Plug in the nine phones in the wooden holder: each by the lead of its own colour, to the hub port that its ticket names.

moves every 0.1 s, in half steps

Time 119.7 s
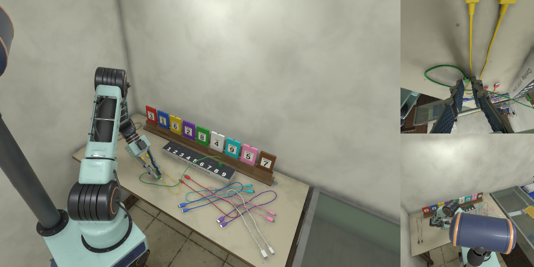C538 R451706441556571457561499579019e429583426

R500506500498500501481
hold
R500506500501500502500
R499506496
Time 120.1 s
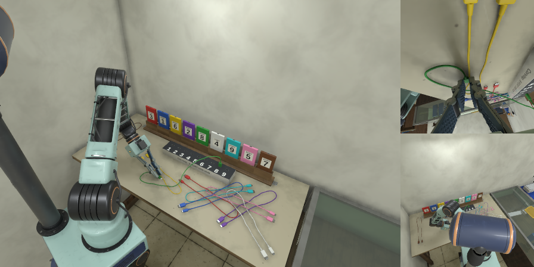C538 R452706441557571457561499579011e429583426

hold
hold
hold
hold
R499486498
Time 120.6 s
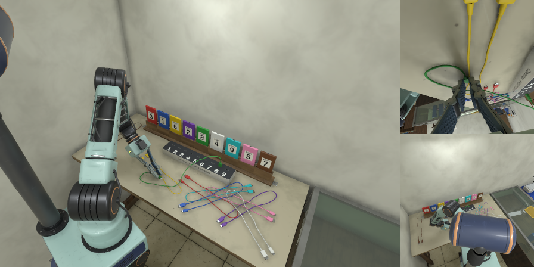C538 R452706441557571458561499579011e429583426

R502462499
R505434502504502499500
R506416504507504497500
R506402504514506497500
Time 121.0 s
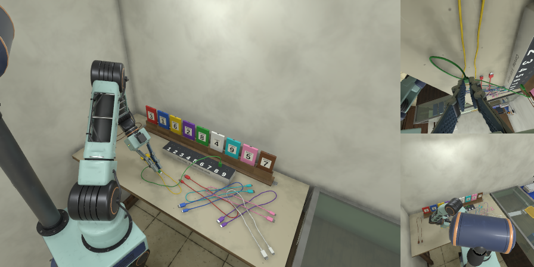C538 R452694442556572459562496579011e430573419

R508398503519508494500
R508392503525510492500
R508396503525512492500
R511394506527514493500
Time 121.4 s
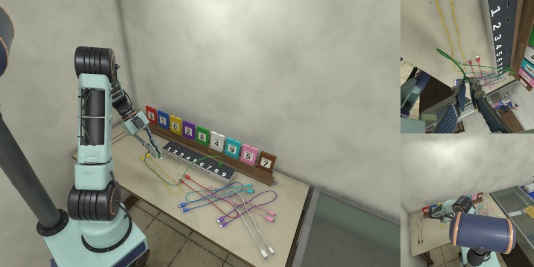C538 R454671443556576469567480572011e430558402

R514396509530516494500
R520398513531518496500
R526398517532520498500
R532406521530522499500
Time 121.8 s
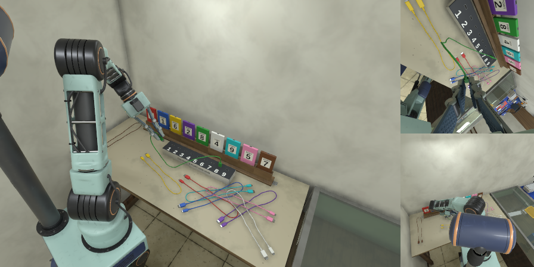C538 R458648446554582480575464556011e431548384

R537410528529522501500
R542414535529522503500
R546422535528522506500
R547432537528522506500
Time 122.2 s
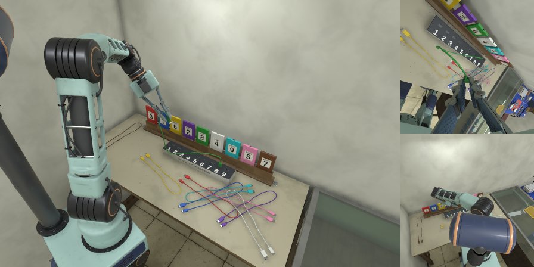C538 R467630453549587490584457533011e433545375

R548440539528522506500
R551448540530520505500
R552454539530520505500
R550460538531520507500
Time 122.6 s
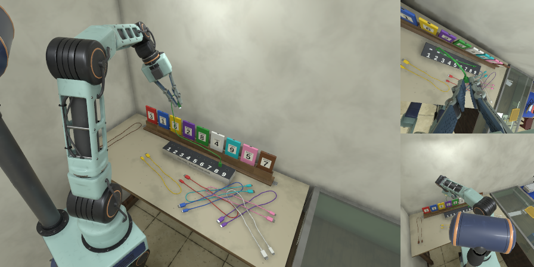C538 R478617462543590501590457509011e435545374

R551466542531520507500
R553472541531520507500
R554480543533518506500
R555494545533518506500
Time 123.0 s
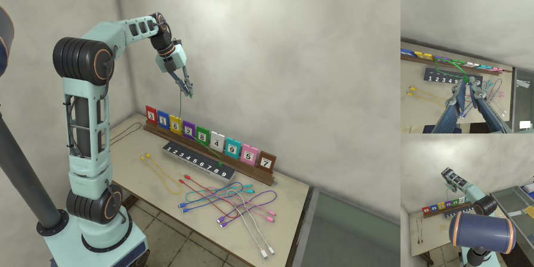C538 R489611471539591516592463486011e438545375

R554510543533518506500
R548534539533516506500
R541554533533514508500
R529570525535514507500
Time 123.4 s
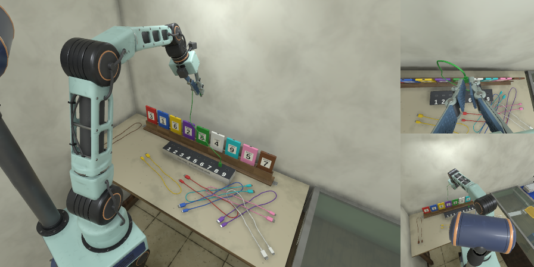C538 R500617480537587533591474466011e441546376

R520584518535514507500
R512596508533512508500
R505602502532512509500
R500608500529510508500
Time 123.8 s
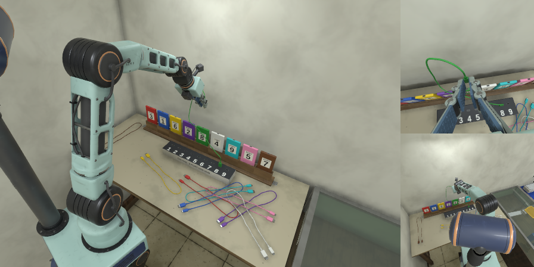C538 R504637483536579550587491452011e442546376

R497606499523506508500
R497594499513504506500
R500578500505502502500
R496556501
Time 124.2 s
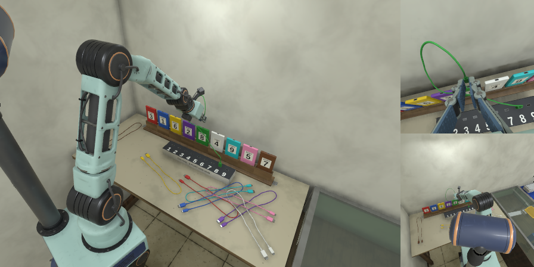C538 R504657483535574558585500448011e445549383

R498538501500500500500
R499520498
hold
hold
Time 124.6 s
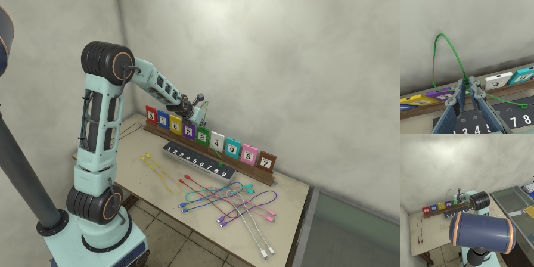C538 R504662483535574558585500448011e446550387

hold
hold
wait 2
R496506501
R494510502502502499500
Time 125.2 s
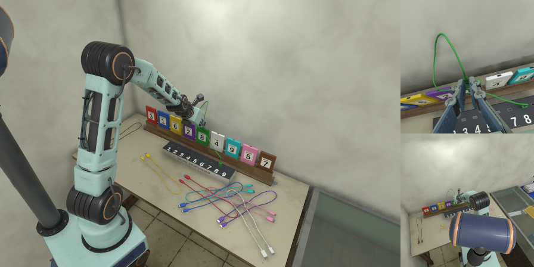C538 R503663483535574558585500448011e445551387

R496512501
R498510501
R500510500
R500510500
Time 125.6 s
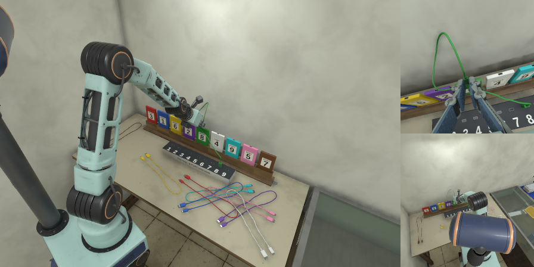C538 R503664483536573558585500447011e444551389

R500510500
hold
hold
R497512499
R497518499
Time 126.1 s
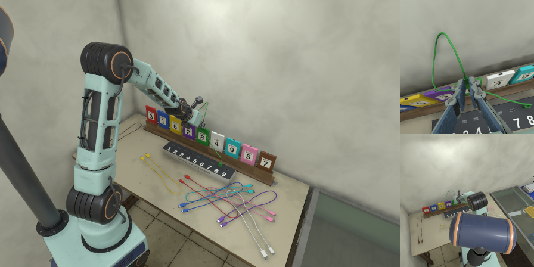C538 R503665483537572559585500447011e444552390

R497524497
R497530497
R497532497
R497534497
